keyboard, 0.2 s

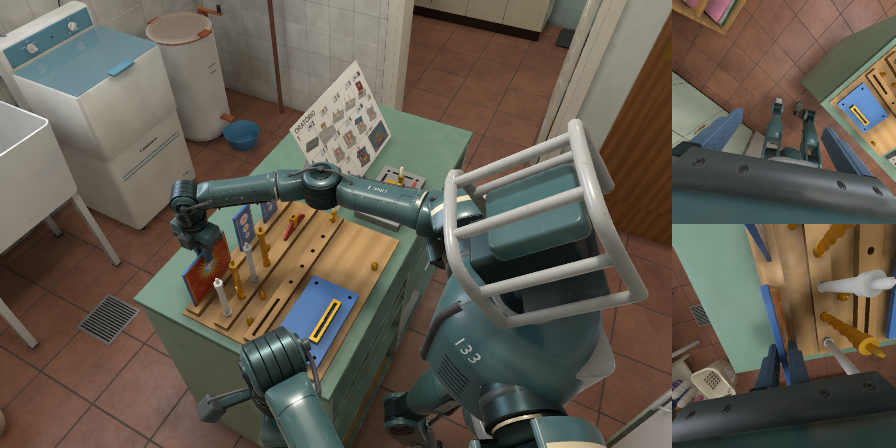R -335 958 748, 0 100 1, 89 1 -46, 13. L -73 708 243, 0 100 0, -5 0 100, 110. Base. Camera 1108, -1 75 66, 100 1 0

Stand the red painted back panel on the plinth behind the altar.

R> x13
